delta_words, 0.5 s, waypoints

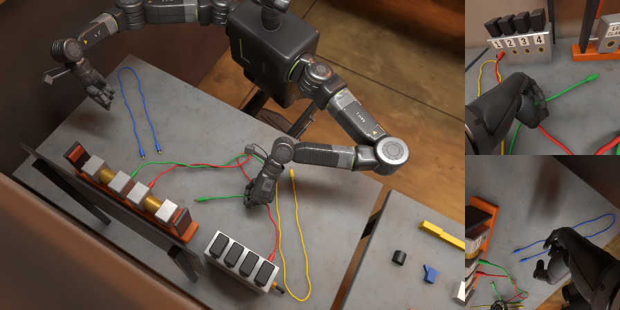R -388 959 637, 68 47 -56, -31 88 36, 15, tips 18 26 106, 17 68 108, 6 43 74, -10 40 66, -21 39 60. L 67 1074 365, -43 90 3, 10 1 100, 0, tips 18 -37 107, 19 -52 109, 7 -45 62, -10 -43 56, -22 -42 51. Base. Camera 1943, 2 90 44, 100 -2 0

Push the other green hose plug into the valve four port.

R right 0 open 1t500500500i500500500m500500500r500500500l500500500 L right 25 away 6 tipaway 0t500499498i501500496m500500503r500501504l500501501 B500500500
